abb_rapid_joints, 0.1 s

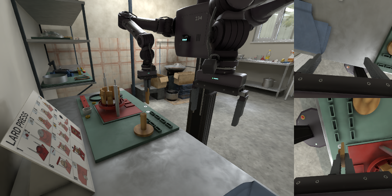R joints 102 38 -123 125 -64 -6 -83, 349 -140 193, 0 0 -100, 97 -24 0, 9. L joints 113 53 -125 93 -73 12 128, 505 331 265, 0 0 -100, 0 -100 0, 110. Torso joints 862. Base. Camera 882 474 451, -61 -70 -36, -76 66 0
T_ROB_R: MoveAbsJ [102.3,38.0,-122.8,125.1,-63.6,-6.1,-83.5], vmax, fine, tool0;
T_ROB_R: g_MoveTo 8.7;
T_ROB_L: MoveAbsJ [112.8,53.2,-124.8,93.4,-72.9,12.4,128.0], vmax, fine, tool0;
T_ROB_L: g_MoveTo 110.0;
Set_torso [861.7];
Set_base [0.0,0.0,0.0];

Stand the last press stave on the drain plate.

T_ROB_R: MoveAbsJ [106.6,47.0,-123.8,123.2,-65.9,-2.0,-88.8], vmax, fine, tool0;
T_ROB_R: g_MoveTo 0.0;
T_ROB_L: MoveAbsJ [112.7,53.1,-124.8,93.3,-72.8,12.5,128.0], vmax, fine, tool0;
Set_base [0.0,0.1,0.0];
